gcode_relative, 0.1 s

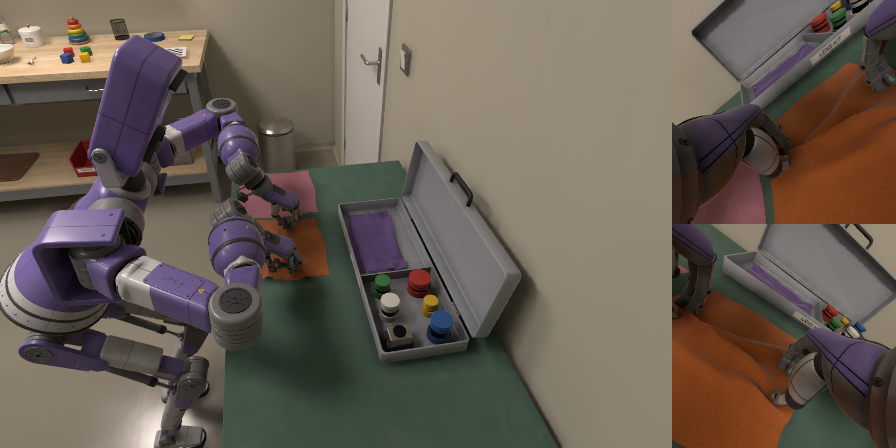R 448 -66 815, 2 0 -100, 99 -11 2, 29, tips 15 25 124, 24 71 126, 6 68 125, -10 40 66. L 475 109 815, 1 0 -100, -99 10 -1, 0, tips 17 -40 122, 23 -55 125, 6 -53 124, -10 -44 55. Base. Camera 456 -856 1613, 13 76 -64, 99 -17 0

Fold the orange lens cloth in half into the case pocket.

T1 G91 G1 X0.0 Y0.0 Z0.0 A0.0 B0.0 C0.0 S35.6
